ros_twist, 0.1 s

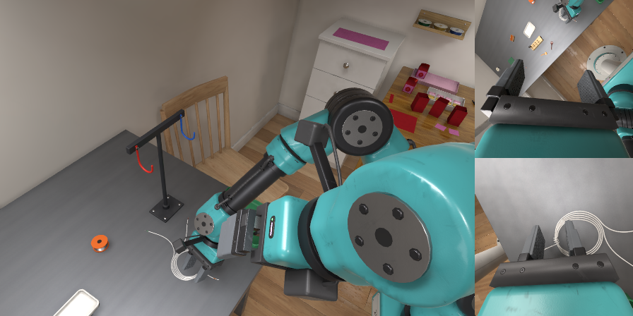R 642 -86 42, 24 49 -84, 90 -45 0, 38. L 471 92 536, 44 -25 -86, -88 -32 -35, 94. Camera 473 289 849, 17 -71 -69, -95 -31 9

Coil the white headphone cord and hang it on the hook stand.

right_twist: {linear: {x: 0.002, y: -0.006, z: -0.021}, angular: {x: 0.00, y: 0.00, z: 0.00}}
right_gripper: {position: 0.037}
left_twist: {linear: {x: 0.000, y: 0.000, z: 0.000}, angular: {x: 0.00, y: 0.00, z: 0.00}}
left_gripper: {position: 0.094}
